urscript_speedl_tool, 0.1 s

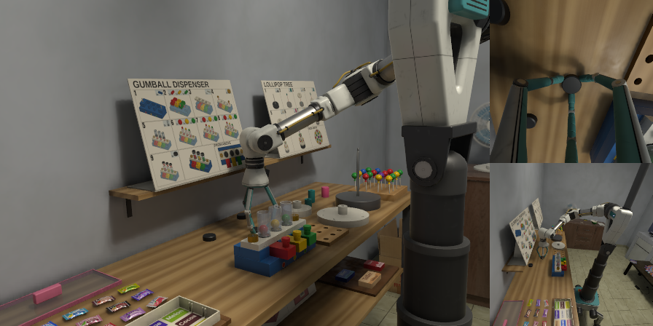R 24 423 1262, 0 100 0, 54 0 -84, 36, tips 0 -24 199, 21 12 199, -22 13 199. Base. Camera 1235, -1 16 99, 100 4 0

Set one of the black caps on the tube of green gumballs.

speedl(in_tool([0.006, 0.011, -0.106, 0.00, 0.00, 0.00]), a=5)
rq_move(224)
set_thumb([0.000, 0.000, 0.000])
set_index([0.000, 0.000, 0.000])
set_middle([0.000, 0.000, 0.000])
set_base([0.000, 0.000, 0.00])
